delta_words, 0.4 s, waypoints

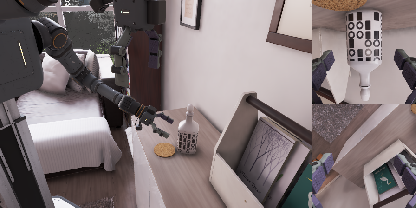R -31 148 398, 0 100 0, 47 0 88, 106. L 70 548 791, 87 46 -20, 23 0 97, 105. Camera 643, 0 47 88, 100 -1 0

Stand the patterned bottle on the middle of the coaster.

R right 1 L right 78 down 19 near 19
